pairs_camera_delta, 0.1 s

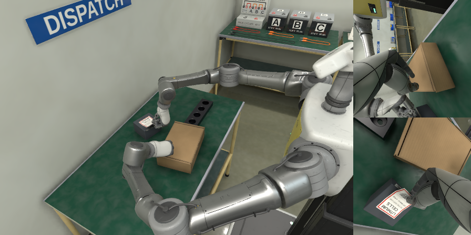R -122 29 1249, -68 32 66, 50 86 10, 0, tips 18 44 134, 18 57 135, 7 47 72, -11 45 63. L -57 149 1071, -4 4 100, -99 9 -5, 8, tips 16 -34 135, 16 -68 136, 7 -47 80, -11 -43 72. Base. Camera 939, -3 -76 -65

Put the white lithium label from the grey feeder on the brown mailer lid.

R: position x=-9 y=-32 z=-15 thumb thumb_x=+1 thumb_y=+9 thumb_z=-4 index index_x=+2 index_y=-7 index_z=-3 middle middle_x=+0 middle_y=+0 middle_z=-3 ring ring_x=+0 ring_y=+0 ring_z=-2 | L: position x=+0 y=+0 z=+0 grip=+1 thumb thumb_x=+0 thumb_y=+0 thumb_z=+0 index index_x=+0 index_y=-1 index_z=+0 middle middle_x=+0 middle_y=+0 middle_z=+0 ring ring_x=+0 ring_y=+0 ring_z=+0 | base forward=+0 left=+0 turn_left=+0.0
